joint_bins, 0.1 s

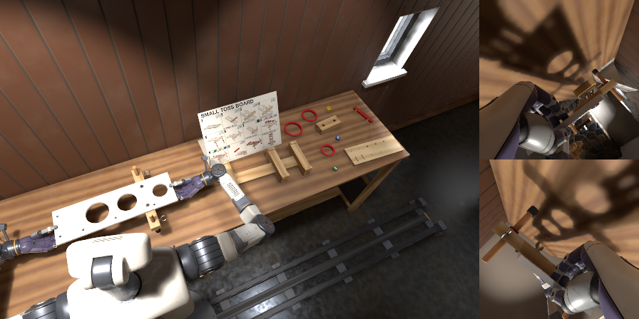R joints 13 47 -18 88 131 -79 86, 472 -205 166, -4 87 49, 5 49 -87, 8, tips 15 35 124, 21 58 125, 3 58 125, -13 54 121, -28 54 109. L joints 19 61 -34 84 146 -77 75, 466 257 160, -2 -89 46, -5 46 89, 7, tips 16 -35 124, 23 -58 126, 4 -57 125, -13 -54 120, -28 -53 110. Torso joints 710. Base. Camera -193 -158 1362, 48 -27 -84, -41 -91 6

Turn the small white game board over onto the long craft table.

129 124 126 123 126 127 124 0 128 128 128 128 128 128 128 128 128 128 128 128 128 128 128 129 124 127 119 126 123 123 0 128 128 128 128 128 128 128 128 128 128 128 128 128 128 128 128 128 128 128
